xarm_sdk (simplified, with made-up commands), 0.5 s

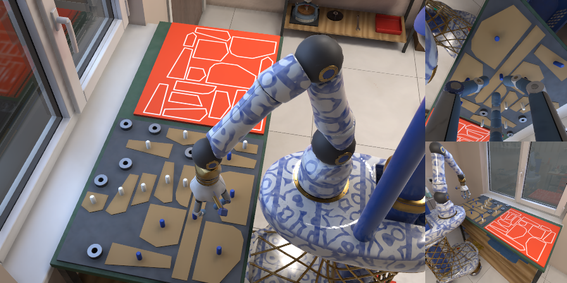R 363 161 167, 1 -4 -100, 99 13 1, 29, tips 0 -23 146, 20 11 146, -20 11 146. Base. Camera 220 767 1233, 13 -61 -78, -98 -21 0
arm.set_servo_cartesian([363.0, 160.5, 167.3, 179.6, 2.2, 97.3])
arm.set_gripper_position(176)
arm.move_thumb(0.0, -22.8, 146.3)
arm.move_index(19.7, 11.3, 146.5)
arm.move_middle(-19.7, 11.4, 146.5)
base.move(0.0, 0.0, 0.0)

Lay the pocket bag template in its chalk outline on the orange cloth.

arm.set_servo_cartesian([324.9, 214.7, 118.7, 180.2, 0.1, 79.5])
arm.set_gripper_position(175)
arm.move_thumb(0.0, -23.6, 146.6)
arm.move_index(20.0, 11.4, 146.6)
arm.move_middle(-20.0, 11.5, 146.6)
base.move(-0.1, -0.1, 0.0)
